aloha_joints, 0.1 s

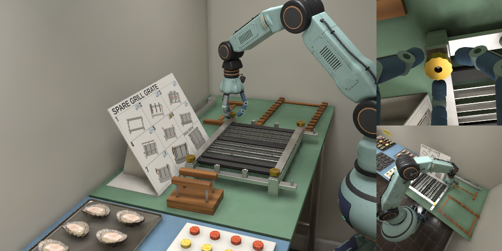R joints 40 32 84 7 58 -168, 413 -361 84, -1 0 -100, -56 83 0, 39, tips 0 -27 147, 23 14 147, -24 14 147. Torso joints 230. Base. Camera 328 1188 664, 16 -91 -38, -99 -15 -4
[0.706, 0.552, 1.459, 0.127, 1.010, -2.935, 0.27, 0.000, -0.027, 0.147, 0.023, 0.014, 0.147, -0.024, 0.014, 0.147, 0.230, 0.000, 0.000, 0.000]

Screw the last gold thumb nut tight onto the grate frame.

[0.706, 0.557, 1.454, 0.127, 1.012, -2.935, 0.22, 0.000, -0.022, 0.147, 0.019, 0.011, 0.147, -0.020, 0.012, 0.147, 0.230, 0.000, 0.000, 0.000]
